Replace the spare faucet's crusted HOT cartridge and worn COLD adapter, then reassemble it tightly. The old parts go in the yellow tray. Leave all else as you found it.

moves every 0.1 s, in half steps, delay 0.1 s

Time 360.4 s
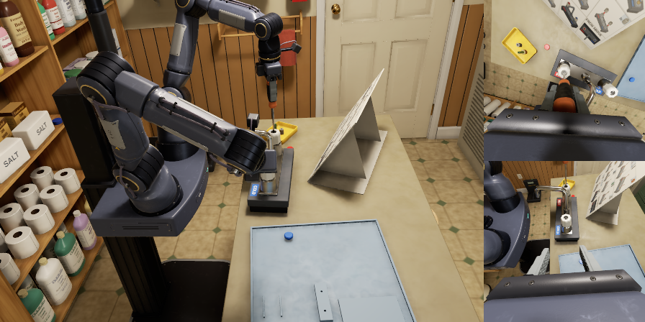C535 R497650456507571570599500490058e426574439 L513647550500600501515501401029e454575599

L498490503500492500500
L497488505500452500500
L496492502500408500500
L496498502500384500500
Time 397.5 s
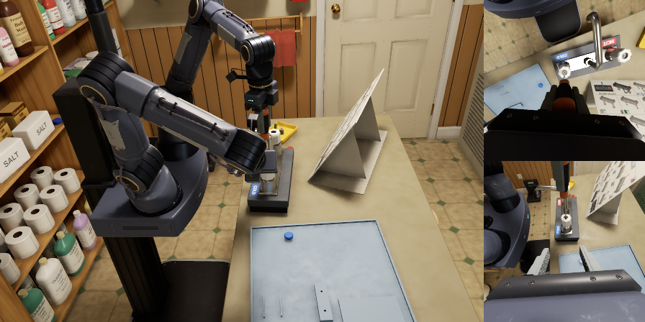C535 R497650455507571570599500490058e426574439 L504647501500600499568500573029e468578571

L500504504501614498500
L500504504500614500500
L501504503500616500500e530520511
L501504503501614498500
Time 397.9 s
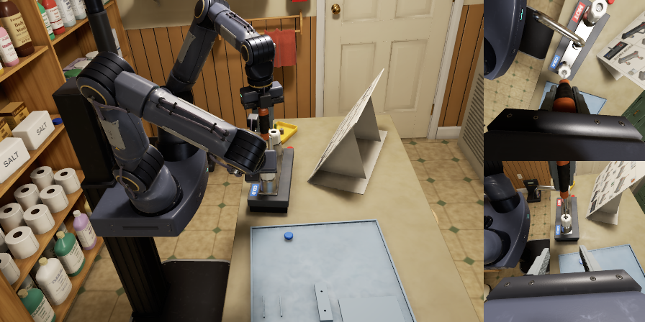C535 R497650455507571570599500490058e426574439 L504647501500600500600500492029e473581573

L501504503500616500500
L501504503500616500500
L501504503500614500500
L499504502501616498500
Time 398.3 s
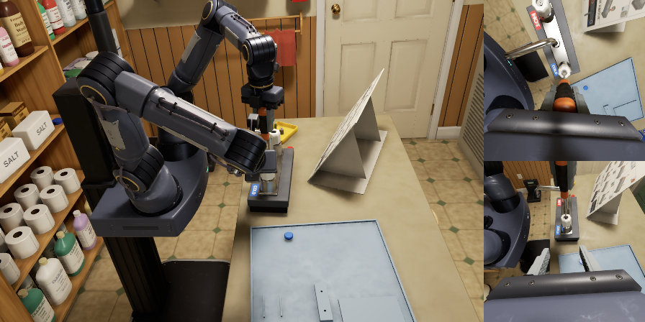C535 R497650455507571570599500490058e426574439 L504647501500600500570500429029e478584575

L499504502500614500500
L499504502500618500500e532526510
L499504502500616500500
L499504502500606500500
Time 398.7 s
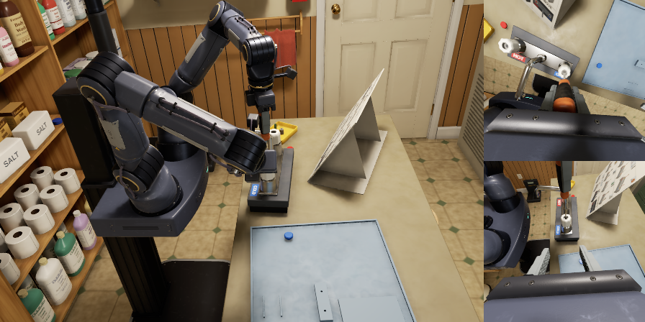C535 R497649455508571570599500490058e426574439 L504647501500600500488500401029e483589576

L498504503500570500500
L500504504500530500500
L498504503500506500500
hold
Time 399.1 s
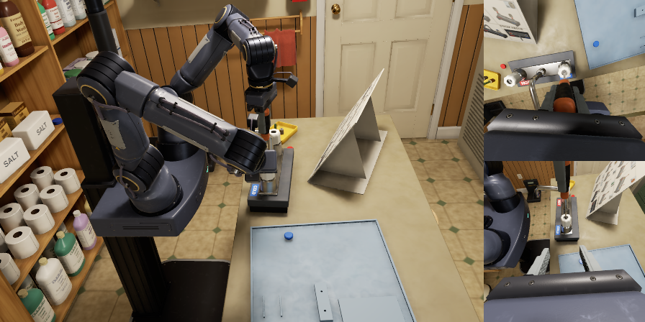C535 R497650455507571570599500490058e426574439 L504647501500600500458500409029e485590577

L499502502
L499496502
L498490503500492500500
L498488503498452499500
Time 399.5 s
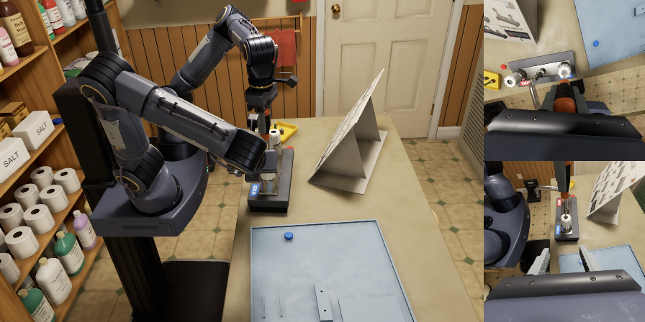C535 R497650455507571570599500490058e426574439 L504646501500600500459500409029e485590576

L498492503498408499500
L498496503500384500500e478480494
L498498503500380500500
L498498503500378500500
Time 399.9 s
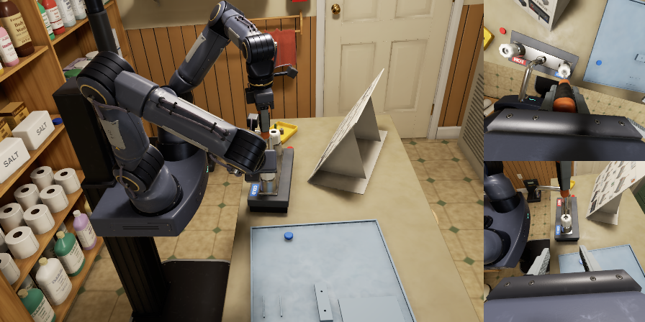C535 R497650455507571570599500490058e426574439 L504646501500600500530500405029e480586576

L498498503500376500500
L498498503500378500500
L498498503500378500500
L496498502500380500500
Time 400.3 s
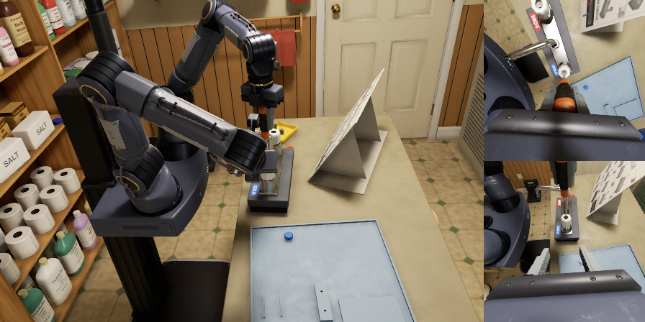C535 R497650455507571570599500490058e426574439 L504646501500600500592500462029e475582573

L496498502500378500500
L496498502500378500500e482488491
L496498502500378500500
L498498503500378500500
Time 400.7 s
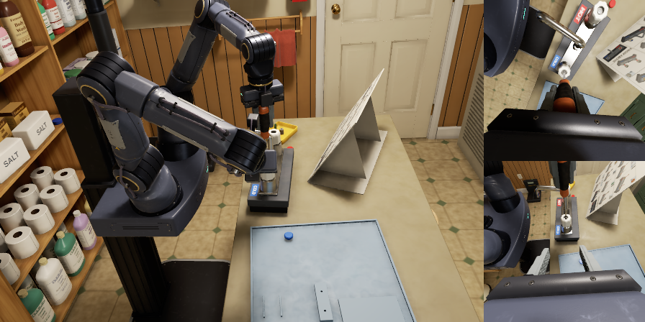C535 R497650455507571570599500490058e426574439 L504646501500600500589500545029e470579571

L496498502500376500500
L497498501500378500500
L497498501500378500500
L497498501500376500500
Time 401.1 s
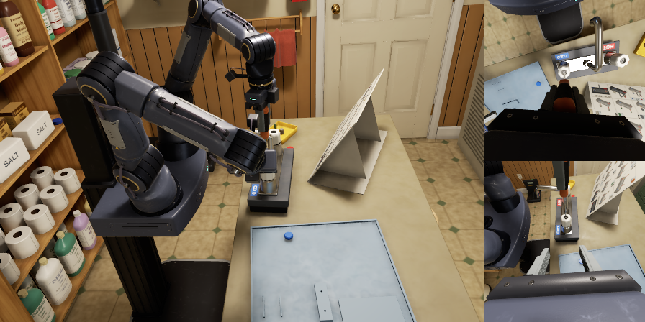C535 R497650455507571570599500490058e426574439 L504646501499600500523500597029e465576568

L497498501501378498500
L497498501501378498500
L499498502498378499500
L499498502498378499500
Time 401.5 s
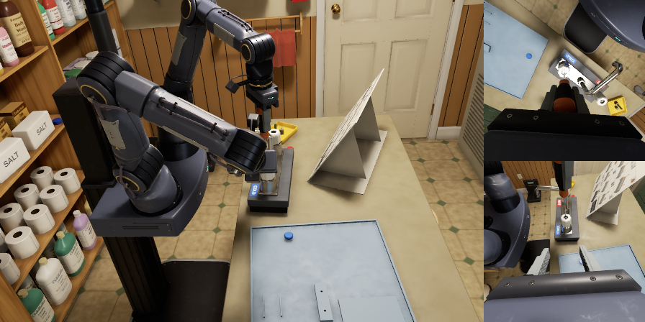C535 R497650455507571570599500490058e426574439 L504646501500600500441500581029e461574565

L499500502500384500500
L497506501500426500500
L499514502
hold
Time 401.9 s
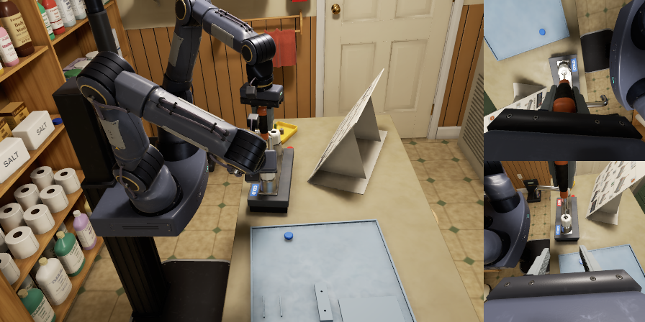C535 R497650455507571570599500490058e426574439 L504647500500600500407500538029e458573563

L498506503500500500500
hold
hold
L498504503500548500500e517506510
L498506503500598500500
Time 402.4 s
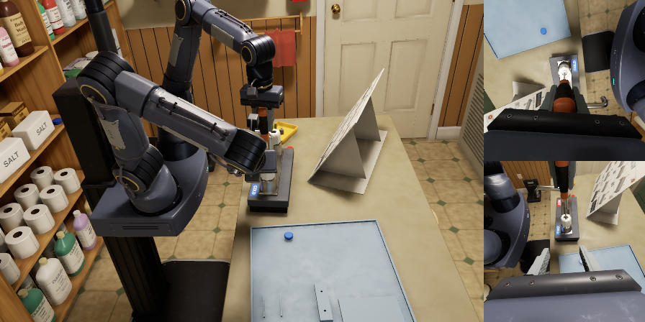C535 R497650455507571570599500490058e426574439 L504647500500600500408500539029e459574563

L497506505500624500500
L497506505500624500500
L497506505500626500500
L498506503500624500500
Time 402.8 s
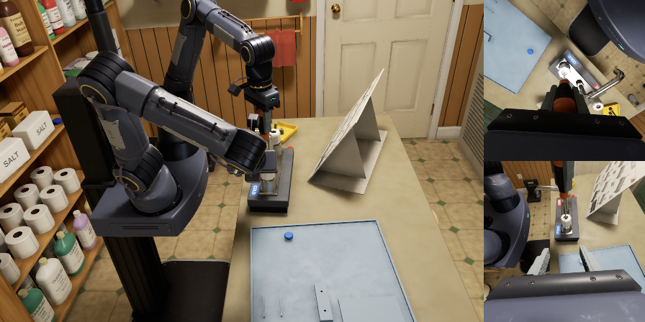C535 R497650455507571570599500490058e426574439 L504647501500600500468500595029e463575567

L498506503500624500500
L498506503500626500500
L499506506500624500500
L499506506500626500500
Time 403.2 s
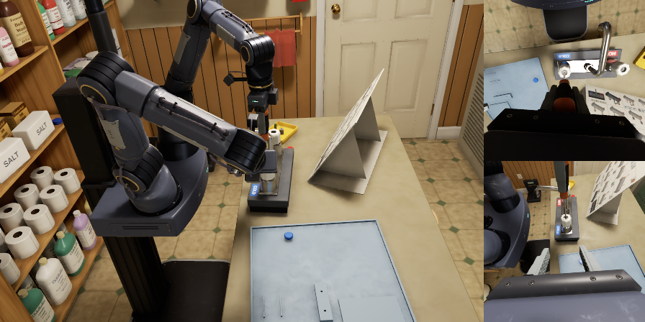C535 R497650455507571570599500490058e426574439 L504647501500600500550500587029e467577570

L500506504500628500500
L498506503501626498500e532520512
L500506504501624498500
L500506504500624500500
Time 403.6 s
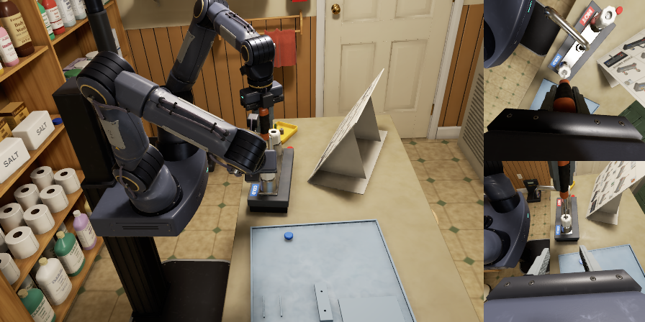C535 R497650455507571570599500490058e426574439 L504647501501600500599499517029e473580573

L501506503502624501500
L501506503500626500500
L501506503500624500500
L501506503500626500500
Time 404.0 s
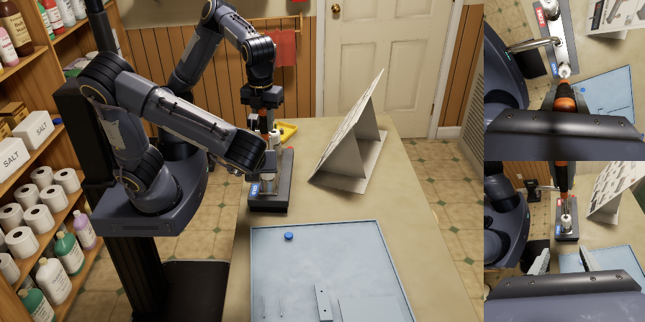C535 R497650455507571570599500490058e426574439 L504647501500600500577500436029e478584575

L499506502500626500500
L499506502500624500500
L499506502500624500500e534530509
L498504503500616500500
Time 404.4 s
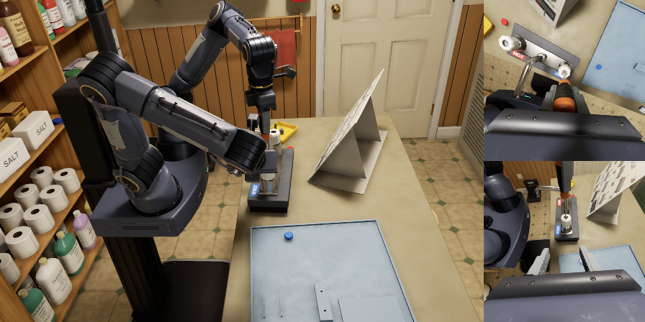C535 R497650455507571570599500490058e426574439 L504647501500600500501500400029e483589576

L498498503500576500500
L498490503500524500500
L498490503500460500500
L498492503500408500500
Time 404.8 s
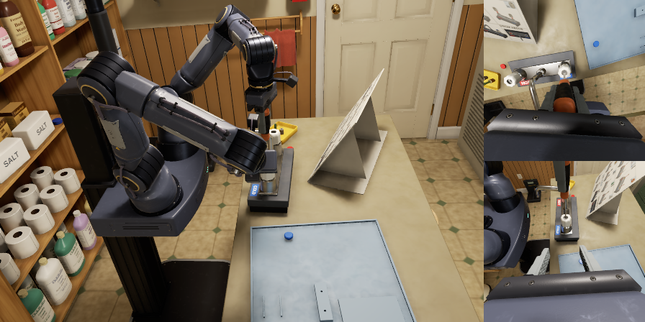C535 R497650455507571570599500490058e426574439 L504646501500600500461500408029e485590577

L498496503500382500500
L498498503498378499500
L498498503500378500500e477482495
L498498503500376500500
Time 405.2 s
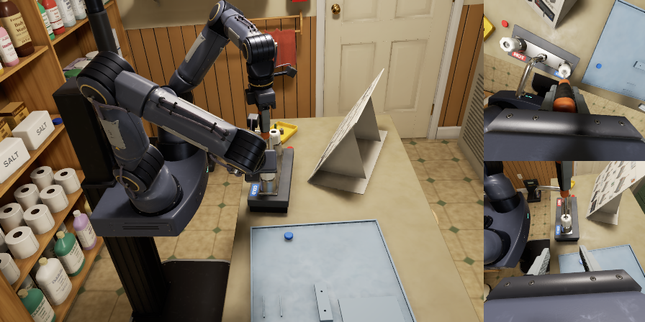C535 R497650455507571570599500490058e426574439 L504646501500600500541500409029e479585575

L498498503500378500500
L496498502501378498500
L495498501500378500500
L496498502500376500500
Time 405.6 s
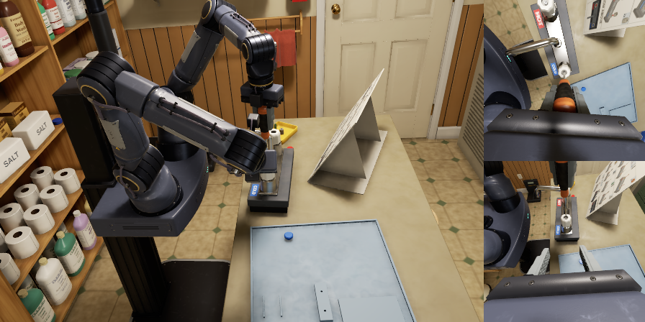C535 R497649455507571570599500490058e426574439 L504646501500600500596500471029e473581573

L496498502500378500500
L496498502500376500500
L496498502500378500500
L497498501500378500500e483492490
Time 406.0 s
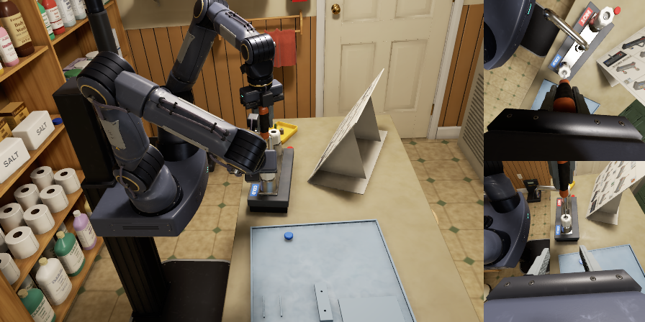C535 R497650455507571570599500490058e426574439 L504646501500600500583500556029e468578570

L499498502500380500500
L499498502500380500500
L499498502498378499500
L497498501499378497500
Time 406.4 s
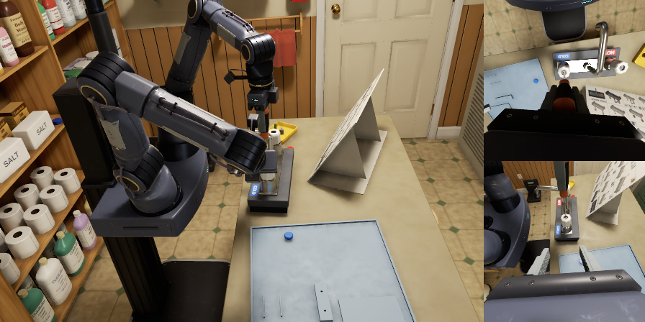C535 R497650455507571570599500490058e426574439 L504646501499600500513500599029e464576568

L497498501500376500500
L499498502500376500500
L501500503500378500500
L499500502500386500500
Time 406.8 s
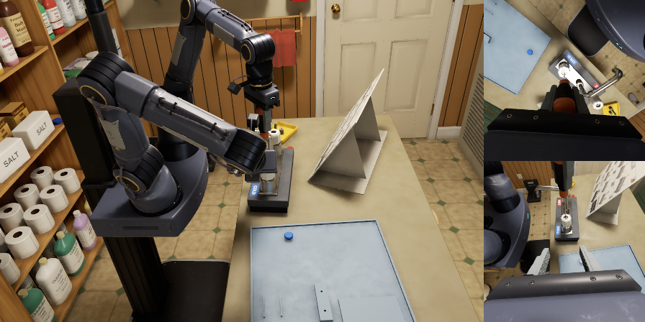C535 R497650455507571570599500490058e426574439 L504646501500600500433500574029e460574564

L499506502500426500500
L499512502498470499500
L498512503
L498506503500500500500
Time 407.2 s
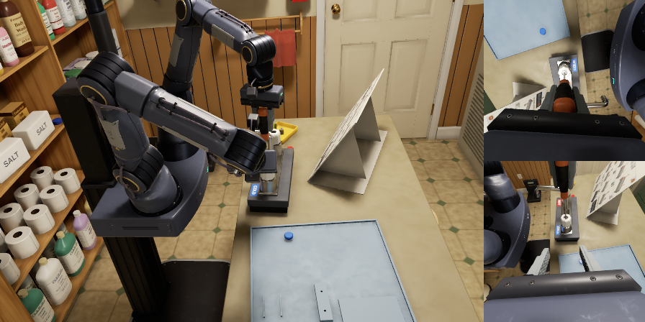C535 R497649455507571570599500490058e426574439 L504647500500600500407500538029e458574563

hold
hold
hold
L498506503500548500500
